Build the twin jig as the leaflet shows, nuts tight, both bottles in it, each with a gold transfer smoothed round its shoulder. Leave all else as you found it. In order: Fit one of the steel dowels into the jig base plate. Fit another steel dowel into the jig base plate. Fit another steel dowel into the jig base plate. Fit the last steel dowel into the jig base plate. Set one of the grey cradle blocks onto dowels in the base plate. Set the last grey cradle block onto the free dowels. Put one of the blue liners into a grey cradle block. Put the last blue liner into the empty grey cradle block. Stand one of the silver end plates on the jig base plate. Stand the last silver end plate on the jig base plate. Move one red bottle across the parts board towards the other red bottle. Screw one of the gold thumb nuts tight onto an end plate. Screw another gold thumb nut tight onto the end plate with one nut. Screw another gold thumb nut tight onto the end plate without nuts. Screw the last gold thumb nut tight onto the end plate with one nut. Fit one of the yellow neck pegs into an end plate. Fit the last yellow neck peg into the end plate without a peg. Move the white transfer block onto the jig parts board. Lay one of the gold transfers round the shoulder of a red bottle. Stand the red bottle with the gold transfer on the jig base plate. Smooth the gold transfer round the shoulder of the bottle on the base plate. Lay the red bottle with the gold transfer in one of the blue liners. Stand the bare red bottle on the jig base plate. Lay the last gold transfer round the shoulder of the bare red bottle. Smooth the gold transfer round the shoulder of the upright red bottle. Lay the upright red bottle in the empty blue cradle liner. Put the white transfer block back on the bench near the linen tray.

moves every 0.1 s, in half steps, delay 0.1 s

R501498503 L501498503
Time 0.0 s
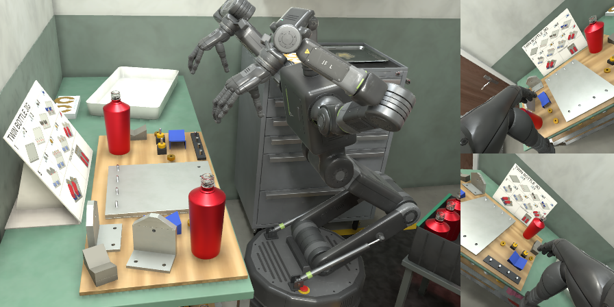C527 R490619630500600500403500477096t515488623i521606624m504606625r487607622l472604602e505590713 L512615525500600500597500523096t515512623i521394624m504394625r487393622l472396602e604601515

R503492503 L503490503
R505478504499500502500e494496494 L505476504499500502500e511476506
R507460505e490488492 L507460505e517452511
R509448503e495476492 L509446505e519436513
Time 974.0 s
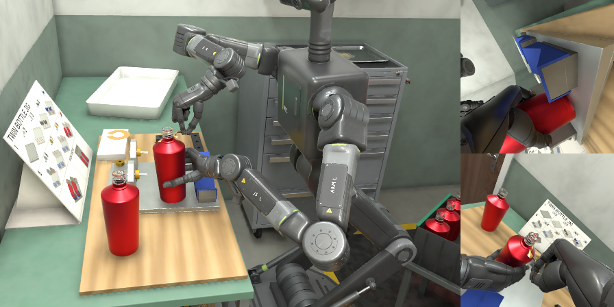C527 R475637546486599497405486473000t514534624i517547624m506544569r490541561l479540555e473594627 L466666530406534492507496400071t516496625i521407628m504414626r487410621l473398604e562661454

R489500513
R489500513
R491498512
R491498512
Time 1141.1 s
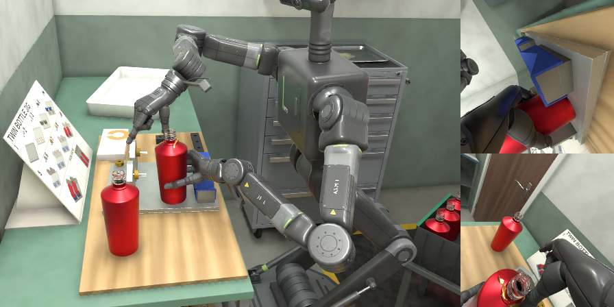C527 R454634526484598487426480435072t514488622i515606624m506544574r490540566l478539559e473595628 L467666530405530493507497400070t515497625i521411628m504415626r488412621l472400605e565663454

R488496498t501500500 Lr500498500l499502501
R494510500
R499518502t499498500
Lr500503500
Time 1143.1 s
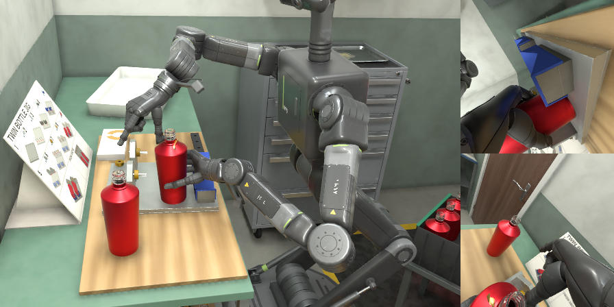C527 R449635522484598487426480436072t514488623i515606624m506544574r490540566l478539559e473595624 L467666530405530493507497400070t516498625i521411628m504415626r487413622l472401605e565662454

R503504503 Lr500499500l499502501
R503494503t504500500 Lr501507500l499500500
R501486498
R499486491t504500500 Lr500499500l499500500
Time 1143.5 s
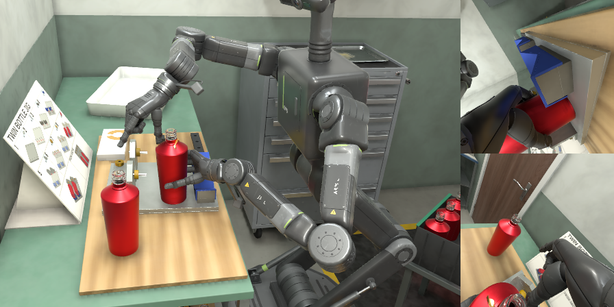C527 R449635522484598487426480435072t514488623i515606624m506544574r490540566l478539559e473595623 L467667530405530493507497400070t515497625i521410628m504414626r488413622l472401605e565663454

R498490489t501500500 Lr500496500l499500500
Rt499500500
Lt499449491r500506500l499500500
hold
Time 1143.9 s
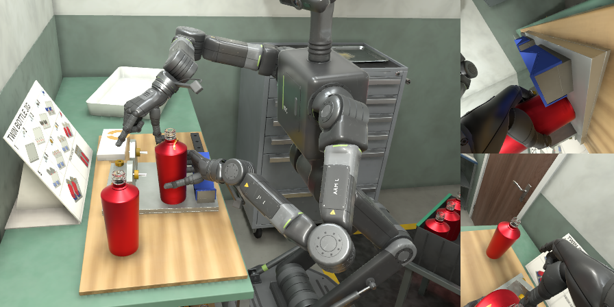C527 R449634520484598487426480436073t515487623i515606624m506544574r490540566l478539559e473595622 L467667530405530493507497400070t514497625i521410628m504414626r488410622l472399604e565663454

R501498503
R501502503 Lt500449491r500498500l499500500
R501512503
R501518503 Lr500500499
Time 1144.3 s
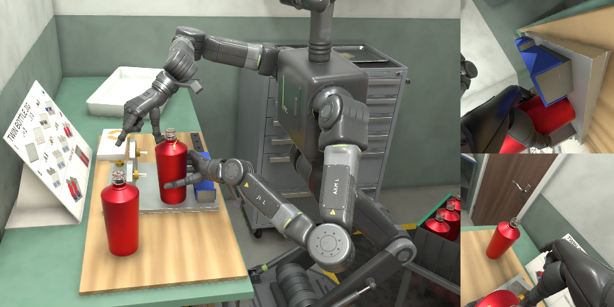C527 R448634520484598487426479436073t515487623i515606624m506544574r490540566l478539559e473596622 L467667530405530493507497400069t514497625i521410628m505414626r488412622l472398604e565663454

Lr500507500l499500500
R503502503 Lt501450491r500505500
R503492503 Lr500498500
R503486503t502499500
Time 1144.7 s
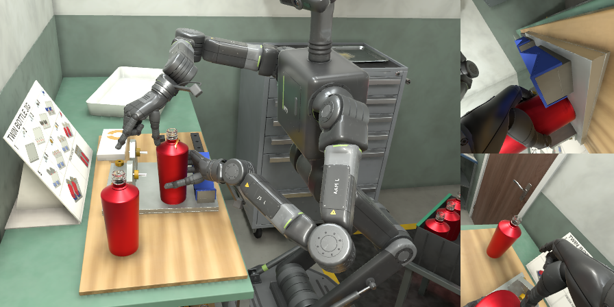C527 R448636520484598487426480435071t514489623i515606624m506544574r490540566l478539559e473596622 L467667530405530493507497400069t515497625i522410628m505414626r487413622l472398603e565663454

Rt502499500 Lr501500500l499501501
Rt501500500 Lr500506500
hold
Rt499500500 Lr499500500l501504502
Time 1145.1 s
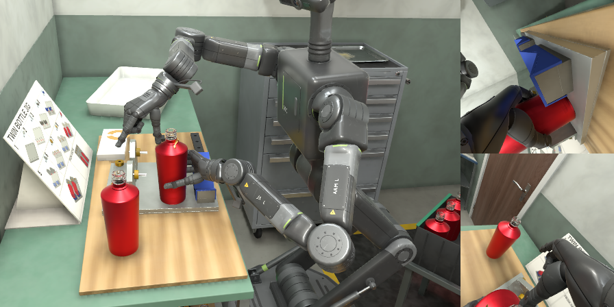C527 R449634520484598487426479436072t516488623i515606624m506544574r490540566l478539559e473596622 L467667530405530493507497400069t516496625i522410628m505414626r488413622l471397603e565663454

Lt500450491r500497500
R499490502
R499480502 Lr500503500
R499464502 Lr500508500l500501501
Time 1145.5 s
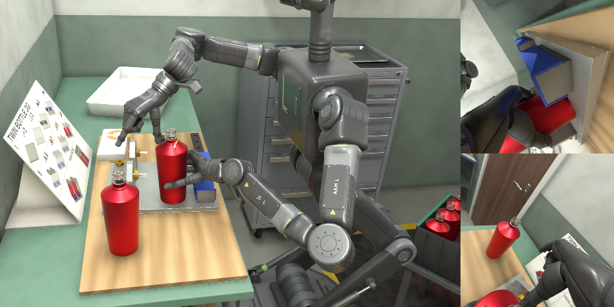C527 R448633520484598487426479436072t515488623i515606624m506544574r490540566l478539559e473595622 L467666530405530493507497400069t516496625i522410628m505414626r487411622l472399604e565663454

R499450502e506472496 Lr500506500
R501442504e508464496 Lr500497500l500503501
R504442508 Ll501505502
R510458521
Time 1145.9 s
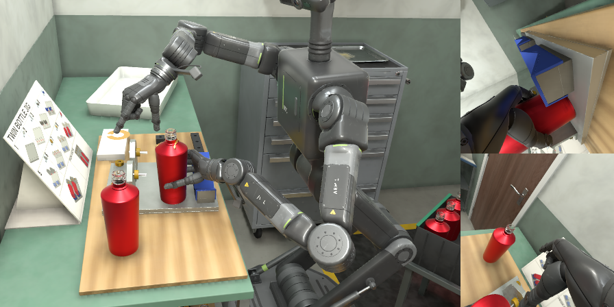C527 R448622520484598487426479436072t515488623i515606624m506544574r490540566l478539559e474589622 L467666530405530493507497400069t517497625i521410628m505414626r487411622l472400605e565663454

R516480533 Lr501507500l501505502
R514494531
Lr500502500l501505502
R503498503 Lt497449491r500496500
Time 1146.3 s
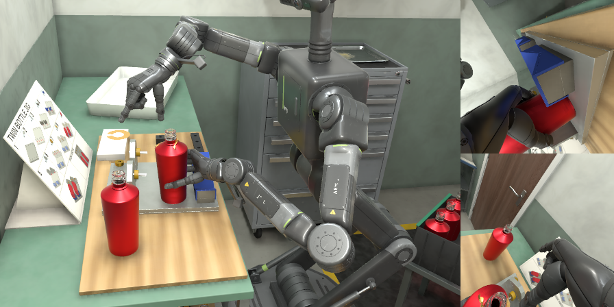C527 R450620525484598487426479436072t515488623i515606624m506544574r490540566l478539559e475588626 L467666530405530493507497400069t518497625i521410628m504415626r488414622l472402606e565662454

hold
hold
Lt496449491m500521495r500507500l502504502
R499498504500502500500
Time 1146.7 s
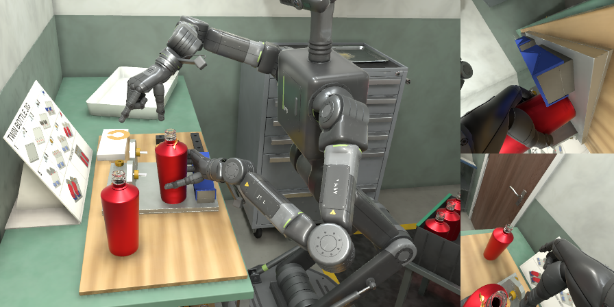C527 R450620525484598487426479436072t515488623i515606624m506544574r490540566l478539559e475588626 L467666530405530493507497400069t518497625i521410628m504415626r488412622l472402606e565662454

R492500510500504500500 Lr500502500l502503501
R485500518500506500500 Lt496449491r500496500l501502501
R482500521500506500500 Ll501500500
R482500521498508499500 Lr500502500
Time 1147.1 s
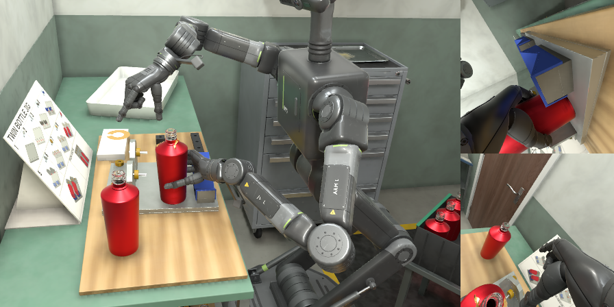C527 R447620527484598488424480438072t515488623i515606624m506544574r490540566l478539559e475588628 L467667530405530493507497400069t516497625i521410628m504414626r488411622l472400605e565663454

R484500522500508500500 Lr500507499
R484500520500506500500
R484498520500506500500 Lr500497500l500503502
R482500519500506500500
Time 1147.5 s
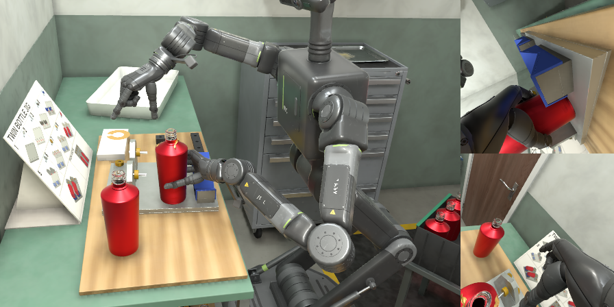C527 R444621531484598488421480442072t515488623i515606624m506544574r490540566l478539559e474589630 L467667530405530493507497400069t516497625i521410628m504414626r487413622l473400605e565663454

R482500519499508502500
R484500520499508502500 Lr500507500l500501500
R484500520500506500500
R484500520500506500500e502496511 Lm501522494r500503500l499499500
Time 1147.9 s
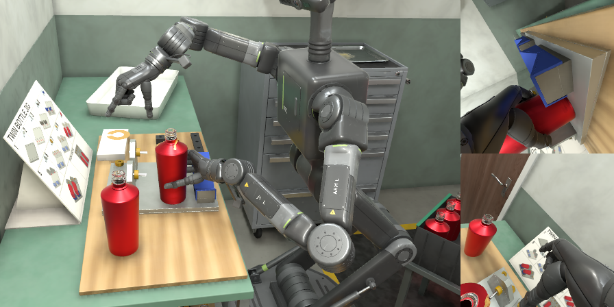C527 R439621535483598489418479446072t515488623i515606624m506544574r490540566l478539559e474590632 L467667530405530493507497400069t515496625i521410628m504414626r487413622l473401605e565663454

R484500520500506500500 Li499523500r500497500l499508504
R487498519500506500500
Lr500502500l500502501
R499498504 Li500521501r500507500l501502501
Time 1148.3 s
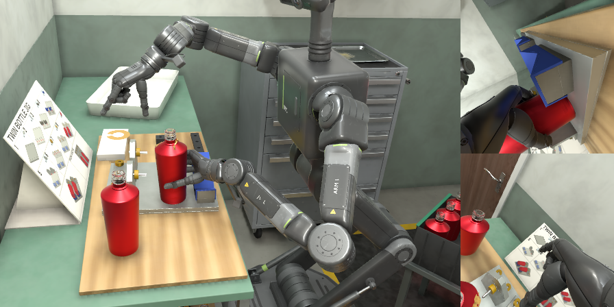C527 R436622538482598490416480450072t515488623i515606624m506544574r490540566l478539559e475589634 L467666530405530493507497400069t516497625i520411628m504414626r487411622l471401606e565662454

hold
Li499523501r500497500
Li499526500
hold
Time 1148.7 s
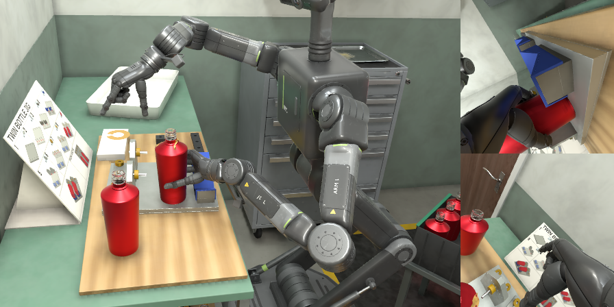C527 R436622538482598490416480450072t515488623i515606624m506544574r490540566l478539559e475589634 L467666530405530493507497400071t516497625i521408628m504414626r487411622l472401605e565662454

Lm501521495r501507499
Li500523501
Lr500501500
Li499525500r500496500
hold
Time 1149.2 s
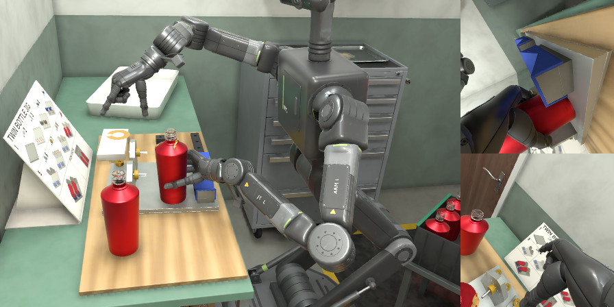C527 R436622538482598490416480450072t515488623i515606624m506544574r490540566l478539559e475589634 L467666530405530493507497400071t516497625i521407628m504414626r488413622l472401605e565662454

Lr500501500l501502501
Li500523501r500507500
hold
Li499525500r500497500
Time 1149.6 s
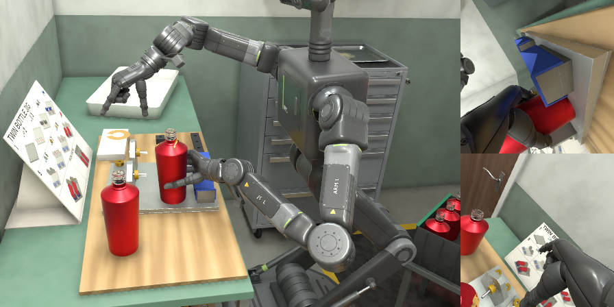C527 R436622538482598490416480450072t515488623i515606624m506544574r490540566l478539559e475589634 L467666530405530493507497400071t516497625i521408628m504414626r488413622l472400605e565662454

hold
hold
Li499523501r500506500l500503501
R508496496500498500500
